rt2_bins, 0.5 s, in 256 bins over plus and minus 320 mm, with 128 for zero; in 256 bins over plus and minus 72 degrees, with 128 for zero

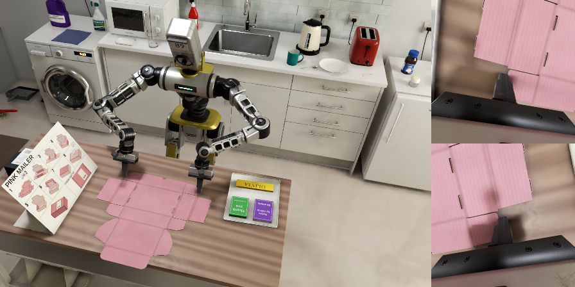R 512 -184 15, 36 -1 -93, 1 -100 2, 0. L 509 198 15, 35 2 -94, 2 -100 -2, 0. Base. Camera 1682 557 1373, -73 -18 -65, -26 96 3

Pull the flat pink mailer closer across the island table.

0 97 124 128 128 137 129 255 95 124 128 128 137 129 253 128 128 128
